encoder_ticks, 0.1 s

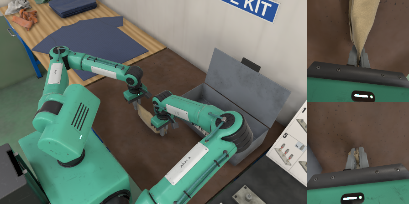R joints 112 4 -114 101 -71 65 -3, 478 80 51, 0 0 -100, -100 -2 0, 8. L joints 95 63 -97 122 90 -87 -34, 481 292 51, 1 0 -100, -100 5 -1, 7. Torso joints 510. Base. Camera -7 -480 1012, 43 55 -71, 78 -63 -2
3324,2090,746,3196,1245,2787,2013,8,3123,2764,949,3441,3067,1063,1665,7,510,0,0,2048

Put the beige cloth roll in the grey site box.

3337,2095,761,3194,1261,2804,2011,6,3138,2765,963,3442,3088,1044,1670,4,510,0,0,2048
